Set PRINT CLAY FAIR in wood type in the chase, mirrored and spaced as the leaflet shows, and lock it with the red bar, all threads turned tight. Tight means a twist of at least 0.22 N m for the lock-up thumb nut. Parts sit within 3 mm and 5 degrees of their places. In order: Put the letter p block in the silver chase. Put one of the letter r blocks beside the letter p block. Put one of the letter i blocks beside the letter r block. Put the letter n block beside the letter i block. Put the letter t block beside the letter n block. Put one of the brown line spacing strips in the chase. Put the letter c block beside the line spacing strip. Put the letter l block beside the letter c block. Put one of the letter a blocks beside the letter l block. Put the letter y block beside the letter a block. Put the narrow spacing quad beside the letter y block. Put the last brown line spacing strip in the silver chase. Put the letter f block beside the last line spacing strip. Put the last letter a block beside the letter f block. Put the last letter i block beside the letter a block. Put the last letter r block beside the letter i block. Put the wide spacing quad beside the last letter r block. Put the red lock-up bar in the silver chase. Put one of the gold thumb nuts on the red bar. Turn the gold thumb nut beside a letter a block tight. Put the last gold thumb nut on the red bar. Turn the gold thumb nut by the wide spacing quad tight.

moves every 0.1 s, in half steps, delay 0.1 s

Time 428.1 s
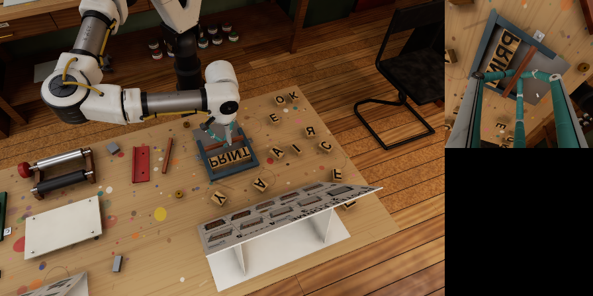C557 R500697383500600501465499594009t500485699i506507697m494507697e416612358

Ri505498501m495498501
Rt500503499i504498501m496498501
Ri502499501
Rt500502499m498498500
Rt500502500m499499500
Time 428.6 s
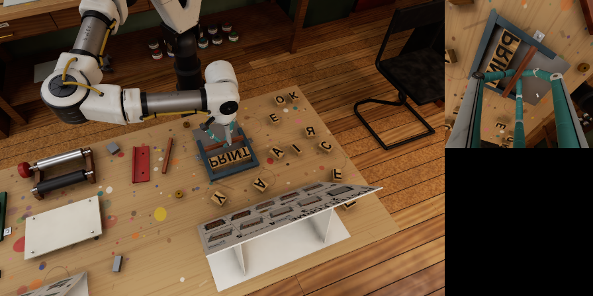C557 R500697383500600501465499594015t500485699i511508699m489507699e416612358

R500498503499502501500m499499500
R500498503496502504500t500502500i501499500
R502500504493500507500
R504506504489500514500m499500500
R506512506488500519500
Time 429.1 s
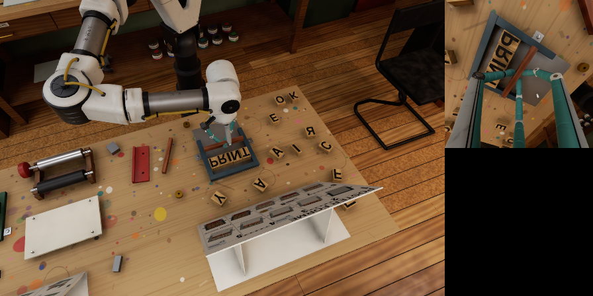C557 R499698383496600498466501594016t500484700i512508699m489507699e419612358

R506516506489500517500
R504516504
R502512504
R502508504
R504502504
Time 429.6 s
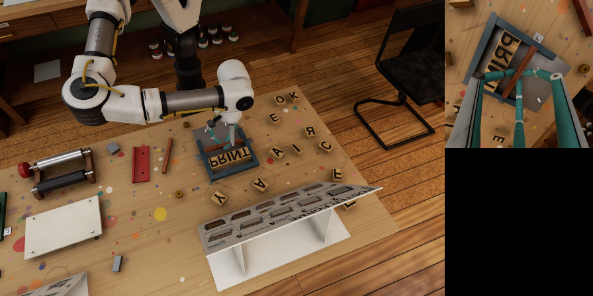C557 R500701383489599493465502594017t500485700i512508699m488508699e426614358

R506500506
R504500504t500501499
R502502504501500496500
R497506503504500490500
R496508502505500486500
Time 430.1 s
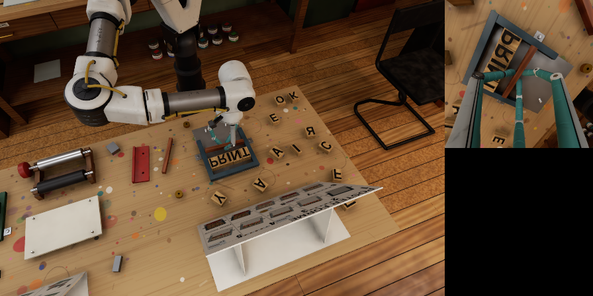C557 R500702383490599494466502594017t500484699i512508699m488508699e425614358

R496508502505500483500t500503499i498498499m502498499
R496508502505500486500t500504499i497497499m503497499
R496506502503500489500t500505499i496497499m504497499
R499506501m504497499
R499504501t500504499i499498499m501497499
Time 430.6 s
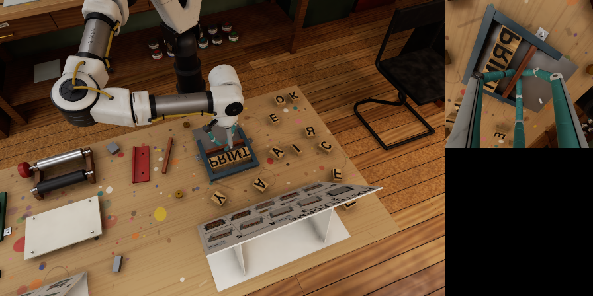C557 R500704384499600497466503594014t500485699i510507699m490507699e418615358

R499504501501500499500t500503499i501498499m499498500
Ri502498500m498498501
Rt500502500m497498501
Ri501499500m499499500
Rt500502500
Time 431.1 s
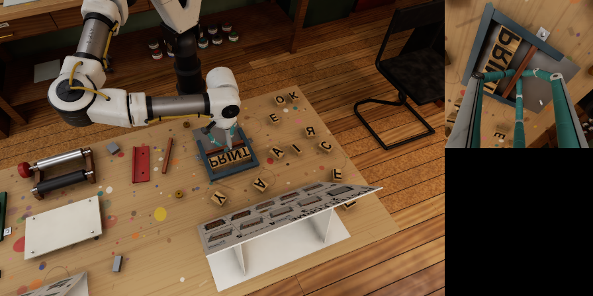C557 R500705383500600498466502594015t500484700i511508699m489508699e417615358

Ri501500500
Rm499499500
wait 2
Rt500501500m500499500
Rt500499500m501500500
Ri501501500m499500500
R500496503t500498500i502501500m498501500
Rt500498500i503501500m497501500
Rt500497500i503502500m497502500
Rt500496499i504502500m495502500
Ri504502500m495502500
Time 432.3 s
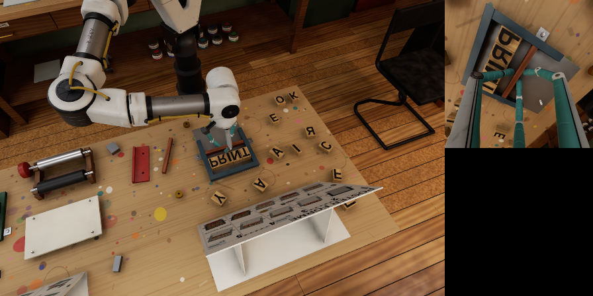C557 R500704383500600498466502594025t500480700i516510699m485510699e417615358

Rt500498500
hold
R500494503
R500488503i501499501
R502480504497500500500
R502476504493500499500
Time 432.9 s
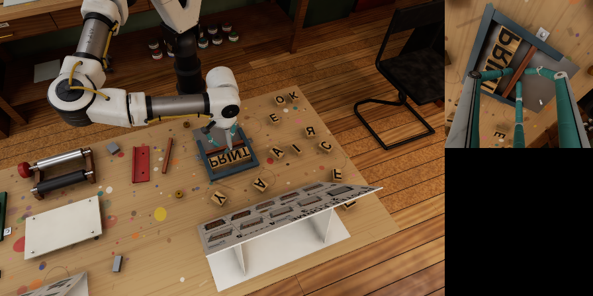C557 R500703383500600497466503594031t500478700i519511700m481511699e417614358

R500476506486500495500e497482497
R497482506471500489500
R496486507461500485500t500495500i504503500m495502500
R497490509453500483500t500489500i509506500m490505500
R500494508459500483500t500485500i513508500m486508500
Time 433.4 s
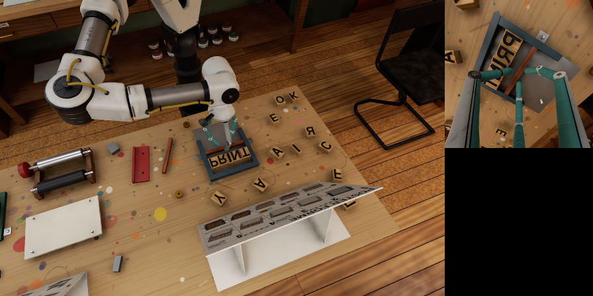C557 R500700383506598482466519592037t500475700i522512700m479512699e418612358

R502502507469500487500t500484500i515509500m485509500
R499510504m490506500
R500516503491500497500
R501514499
R504510493
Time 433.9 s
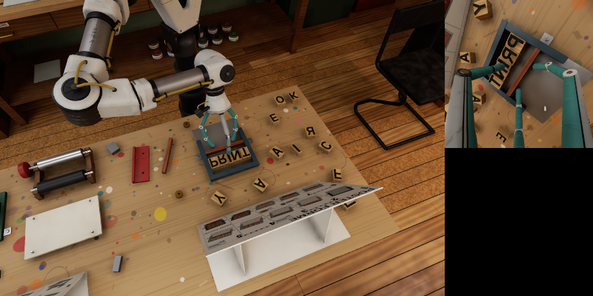C557 R501702382513593465468537587075t500456700i538522700m462522699e421614358

R507502484
R511500474
R513498466
R515498461
R515496464
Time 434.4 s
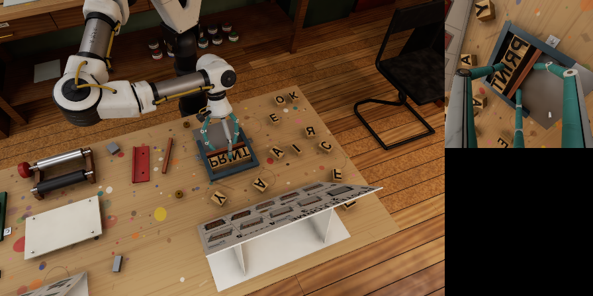C557 R502702377513593465468537587075t500456700i538522700m462522699e419614358

R512496470
R509498479
R507498484
R504498490
hold
